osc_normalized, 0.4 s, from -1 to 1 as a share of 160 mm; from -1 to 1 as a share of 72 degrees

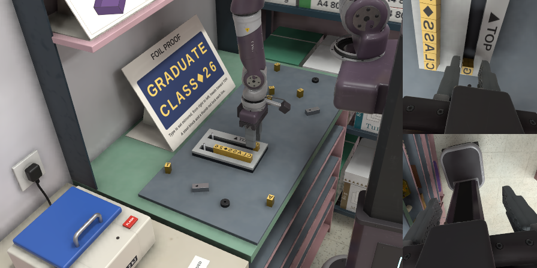R 236 -97 1153, 0 0 -100, 0 -100 0, 94. L 4 440 924, 0 1 -100, 99 -14 0, 30. Base. Camera -1025 152 1783, 72 32 -61, 35 -93 -7

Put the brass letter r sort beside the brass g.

[-0.002, -0.003, 0.000, 0.000, 0.000, 0.000, -1.00, 0.317, -0.073, 0.068, 0.002, 0.000, -0.444, 0.36, 0.000, 0.000, 0.000]
